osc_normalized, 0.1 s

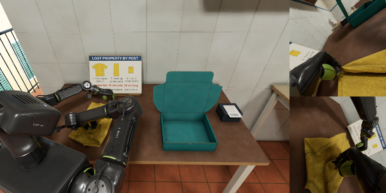R 372 132 846, 19 -24 -95, 79 62 0, 0, tips 16 52 119, 23 59 126, 2 54 124, -12 50 122, -28 52 109. L 649 158 835, 15 -23 -96, -53 80 -27, 0, tips 18 -46 122, 21 -59 127, 3 -49 123, -12 -48 121, -27 -50 109. Base. Camera -100 -420 1572, 74 31 -60, 38 -92 -1

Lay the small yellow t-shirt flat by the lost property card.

[0.006, -0.013, 0.030, 0.012, 0.006, 0.029, 1.00, 0.000, 0.000, 0.000, 0.000, 0.000, 0.000, 0.000, 0.000, 0.000, 0.000, 0.000, 0.000, 0.000, 0.000, 0.000, -0.003, -0.005, 0.015, 0.000, 0.000, 0.000, 1.00, 0.000, 0.000, 0.000, 0.000, 0.000, 0.000, 0.000, 0.000, 0.000, 0.000, 0.000, 0.000, 0.000, 0.000, 0.000, 0.000, 0.000, 0.000]
